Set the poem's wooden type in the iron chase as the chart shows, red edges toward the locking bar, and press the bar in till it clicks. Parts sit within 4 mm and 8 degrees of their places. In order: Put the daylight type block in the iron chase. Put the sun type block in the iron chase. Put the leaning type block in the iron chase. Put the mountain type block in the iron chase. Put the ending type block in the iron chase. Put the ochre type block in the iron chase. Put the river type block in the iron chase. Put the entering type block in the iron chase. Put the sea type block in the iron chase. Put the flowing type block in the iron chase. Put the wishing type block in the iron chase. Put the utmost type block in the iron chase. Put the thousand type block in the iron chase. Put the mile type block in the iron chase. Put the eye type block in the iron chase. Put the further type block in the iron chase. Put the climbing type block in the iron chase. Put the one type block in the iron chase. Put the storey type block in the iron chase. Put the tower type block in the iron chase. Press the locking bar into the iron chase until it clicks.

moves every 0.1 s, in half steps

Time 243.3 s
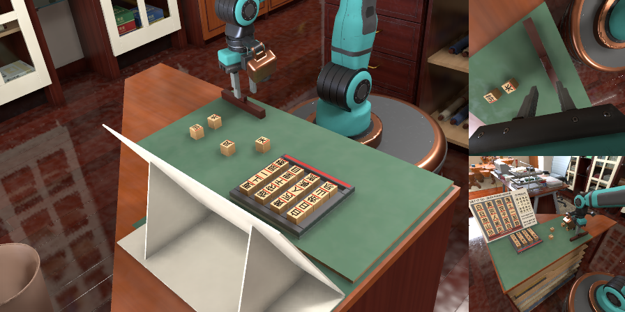C536 R491662547501600499586500551036

R479504584502456502500
R489504547502476502500
hold
hold
hold
R502498502502500500500
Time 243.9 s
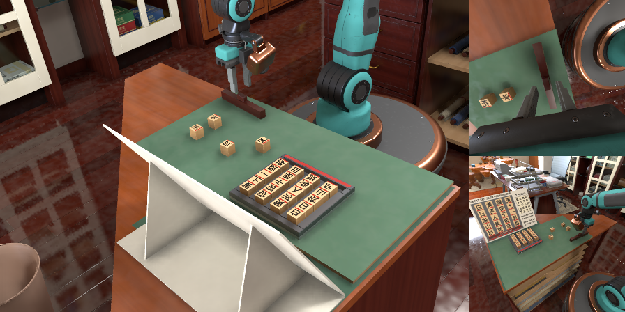C536 R489663555500600500578500563036

hold
hold
R500512498
R501526496
R501534496
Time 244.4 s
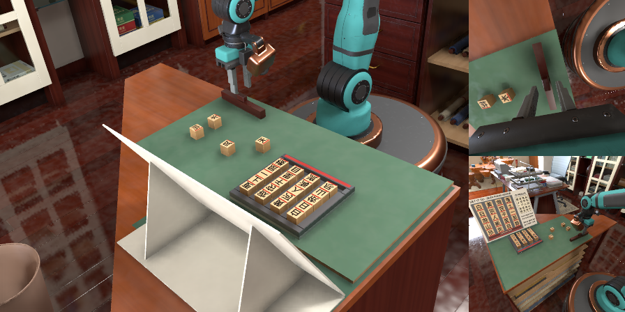C536 R489665555500600500578500563036

R502532498
R502522500
R502514502
hold
hold
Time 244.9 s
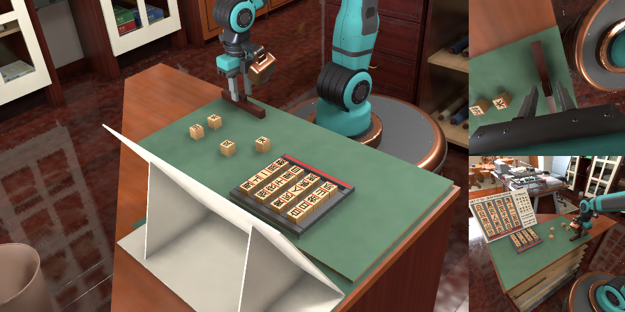C536 R489670555500600500578500563036

hold
R502498500500500500464
hold
hold
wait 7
R502486498
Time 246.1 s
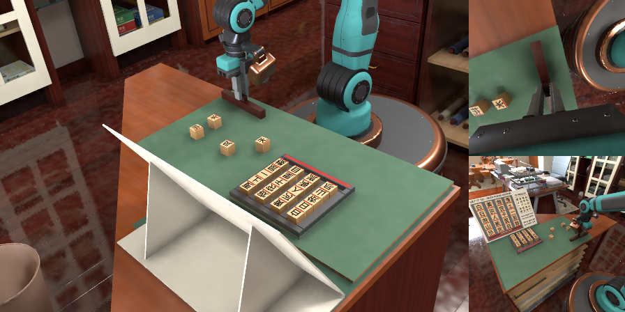C536 R489670555500600501578500563013

R502472500
R502452500
R502438498
R506436487
R515442468500498500500
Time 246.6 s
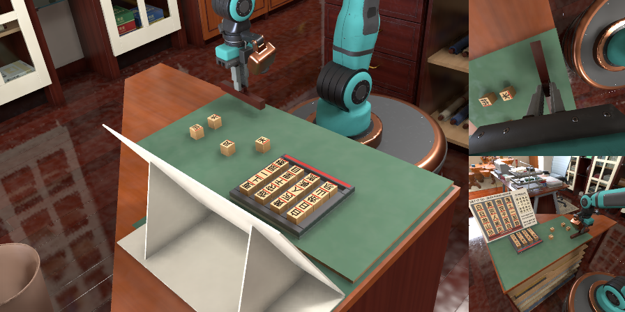C536 R489661554500600500578500563013

R529458432
R546472400500496500500
R554484375500496500500
R559492365498494500500
R560496362
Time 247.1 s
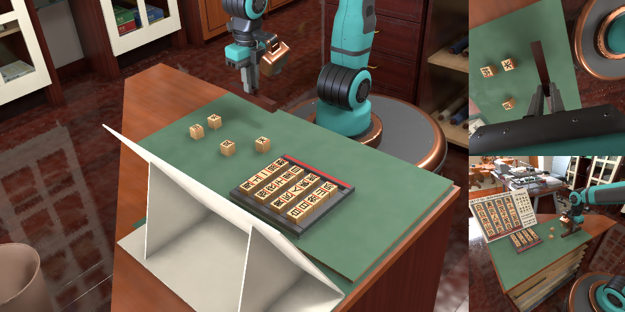C536 R497655535499600501576500565013

R562498362498496498500
R562500362498496498500
R562500364498494498500
R562500364
R562498364498496500500
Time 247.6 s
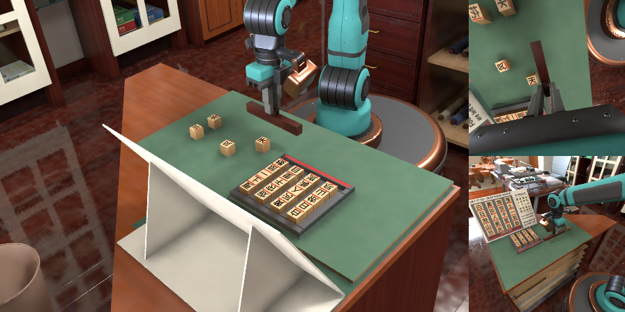C536 R509655507500600501574499567013

R560498362498496500500
R560500362498496500500
R560502362498494500500
R559508367
R549512392
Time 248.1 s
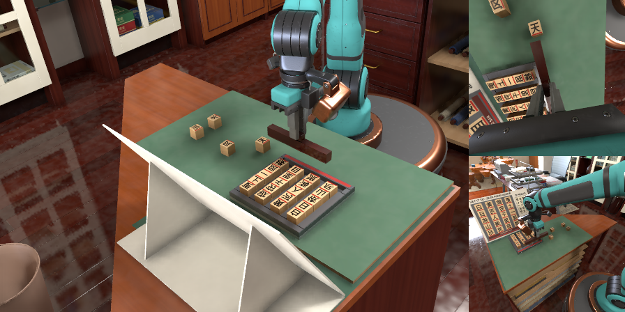C536 R522656479499600501572500569013

R534516424498498498500
R519512458
hold
hold
hold
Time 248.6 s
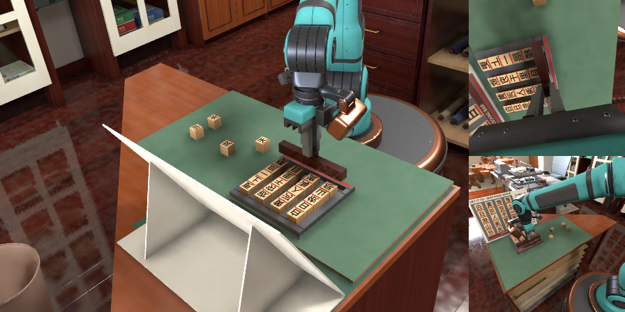C536 R526658469500600500571499570013

hold
R502512502
R501524504
R501536504
R500536502
R500530502
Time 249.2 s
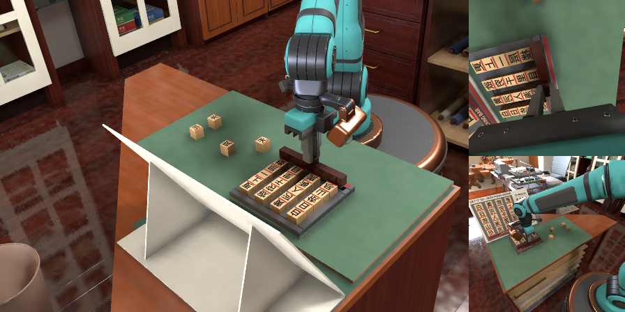C536 R526663469500600501571499570013

R500524502
R500520502
R502518502
R502516502
R504516501
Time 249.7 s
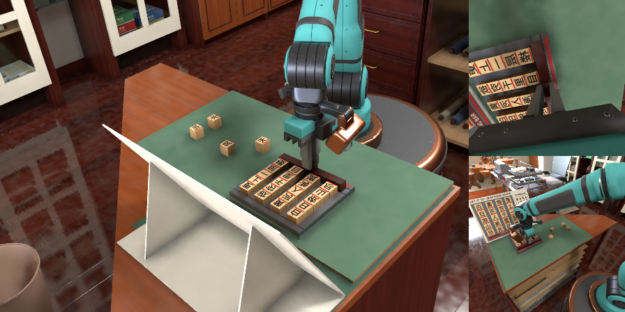C536 R526667469500600500572500570013

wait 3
R502502502
R502496502
R502494502
hold
hold
R502496500
R502498500498500500523
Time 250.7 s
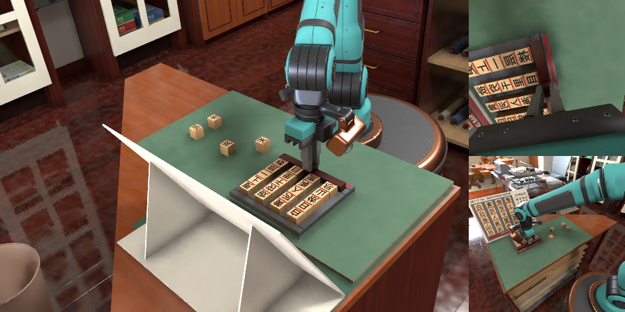C536 R526668469500600501571500570013

hold
hold
hold
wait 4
R499496504
hold
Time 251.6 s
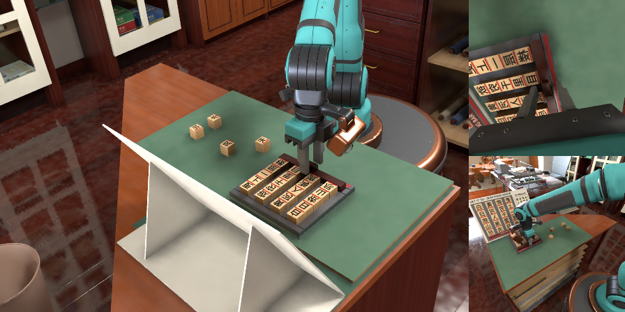C536 R526668469500600500571500570036

hold
hold
hold
R502484502
R502466502500500500530
R503438505
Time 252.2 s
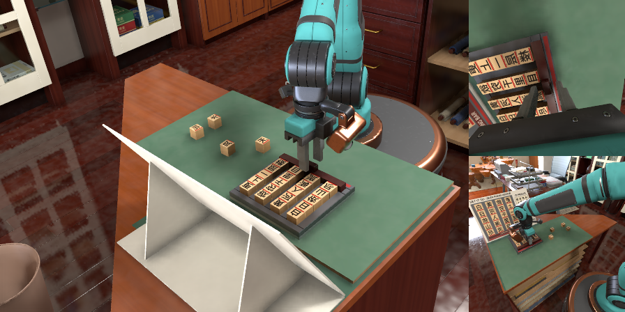C536 R526665469500600500571500570046

R509416509
R516398517
R523392524
R526406528
R526430528
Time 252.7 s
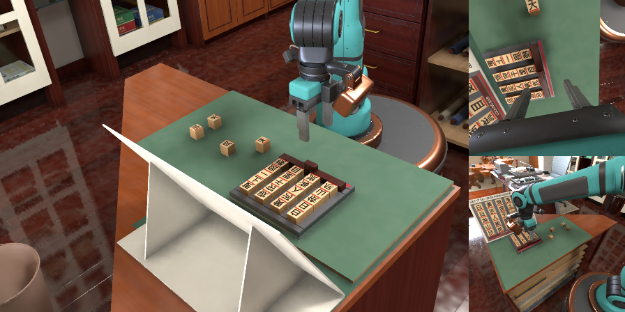C536 R529646473500600500571500570066

R519460521
hold
hold
hold
hold
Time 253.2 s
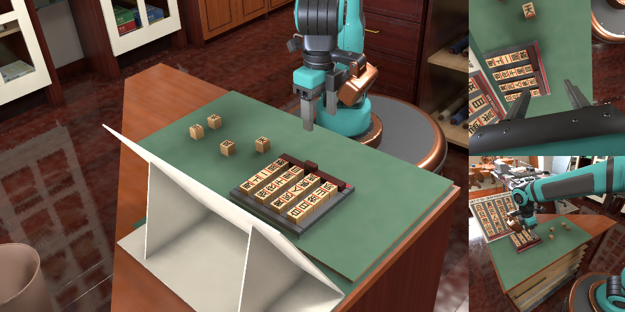C536 R531643474500600500571500570066

hold
hold
hold
hold
hold
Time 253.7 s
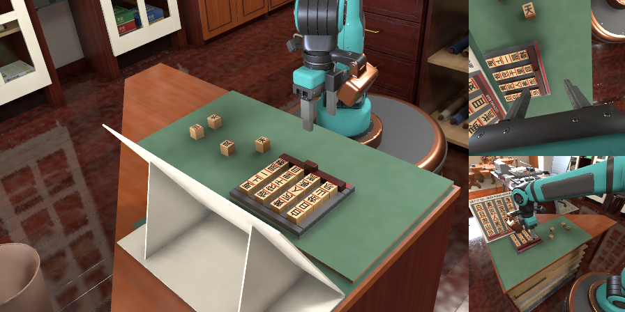C536 R531643474500600500571500570066

done
